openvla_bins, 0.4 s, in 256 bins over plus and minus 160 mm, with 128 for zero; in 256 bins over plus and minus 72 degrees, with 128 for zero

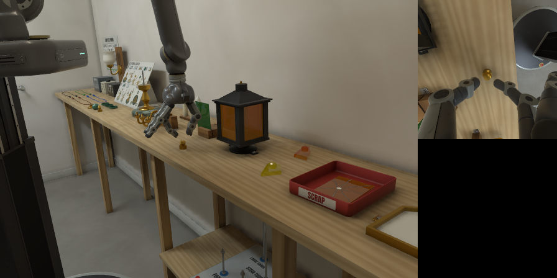R -99 -30 1198, 5 96 29, -95 14 -29, 28, tips 0 -28 175, 30 123 158, 0 23 177, -30 120 161. Base. Camera 382, -6 -96 -29

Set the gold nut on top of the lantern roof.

129 154 135 128 128 128 22 128 132 129 128 130 126 128 125 129 128 129 128 128 128 128
